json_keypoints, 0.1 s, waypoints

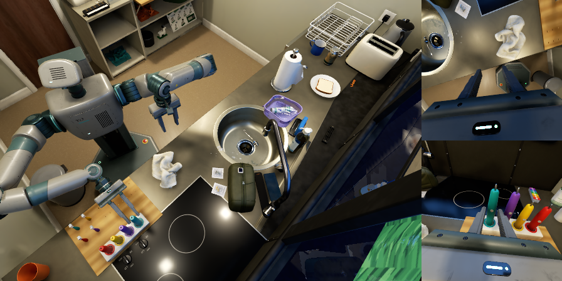R 685 -19 1007, 89 23 -39, 25 -97 0, 35. L 408 311 1118, 9 1 -100, 8 -100 0, 60. Base. Camera 996 142 2065, -39 27 -88, 51 86 4
{"right": {"points": [578.2, -47.0, 1054.1, 678.2, 7.5, 1007.5, 692.1, -45.3, 1007.4]}, "left": {"points": [397.6, 309.4, 1237.2, 411.5, 270.9, 1117.5, 404.7, 350.4, 1117.8]}, "base": [0.0, 0.0, 0.000]}

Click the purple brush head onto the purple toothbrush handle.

{"right": {"points": [556.6, -66.0, 1085.4, 645.3, -16.1, 1016.7, 658.5, -66.2, 1016.9]}, "left": {"points": [397.8, 309.0, 1237.8, 410.5, 270.5, 1118.0, 403.7, 350.0, 1118.3]}, "base": [-0.1, 0.3, 0.000]}
